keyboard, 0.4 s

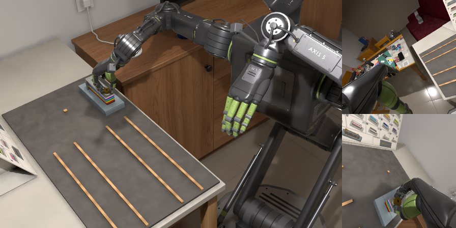R -288 1018 1325, -1 100 0, -94 -1 34, 16, tips 15 31 124, 24 61 125, 7 63 125, -10 43 56, -22 42 51. L 126 755 857, 0 100 0, 68 0 74, 96, tips 15 12 123, 21 -106 124, 4 -106 125, -13 -107 122, -28 -104 102. Base. Camera 1945, -4 65 76, 100 6 0

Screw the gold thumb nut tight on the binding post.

R> e6 x15 thumb -1 -3 1 index 0 1 0 middle -1 3 1
